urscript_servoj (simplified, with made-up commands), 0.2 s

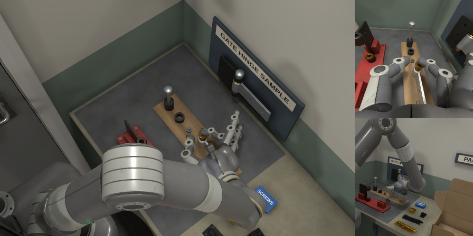R joints 39 28 5 121 31 93 -94, 492 -11 99, 22 89 -40, 98 -20 10, 19, tips 0 -23 176, 30 124 157, 0 20 178, -30 124 158. Torso joints 620. Camera 157 -364 1227, 26 35 -90, 79 -61 -1
servoj([0.6840, 0.4896, 0.0898, 2.1168, 0.5471, 1.6198, -1.6384])
rq_move(223)
set_thumb([0.000, -0.023, 0.176])
set_index([0.030, 0.124, 0.157])
set_middle([0.000, 0.020, 0.178])
set_ring([-0.030, 0.124, 0.158])
set_torso([0.620])

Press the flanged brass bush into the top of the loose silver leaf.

servoj([0.6844, 0.4991, 0.0891, 2.1180, 0.5504, 1.6128, -1.6450])
rq_move(222)
set_ring([-0.030, 0.125, 0.157])
